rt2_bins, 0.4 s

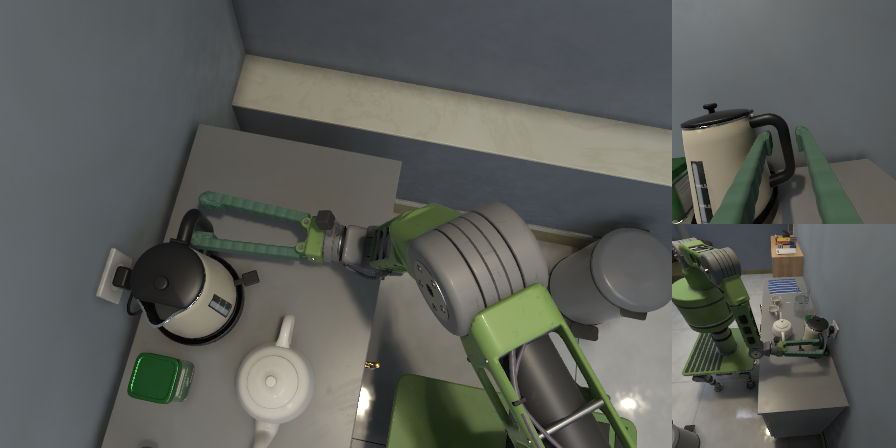R 717 -423 974, 100 0 -7, 0 -100 0, 48. Camera 441 -186 1900, 5 -28 -96, -98 -20 1

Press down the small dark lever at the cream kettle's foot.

0 85 135 119 129 174 123 241
